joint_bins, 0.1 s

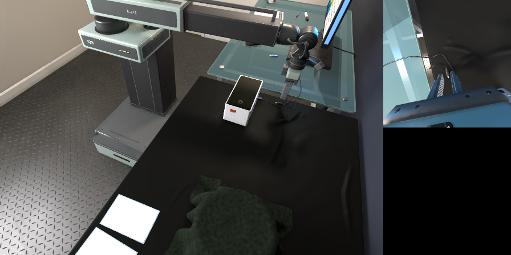R joints -93 336 0 -90 0, 10 857 55, 0 0 -100, 100 5 0, 22. Torso joints 558. Camera 870 798 689, -60 -27 -75, -42 91 1

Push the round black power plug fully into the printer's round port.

128 128 128 128 128 51 120
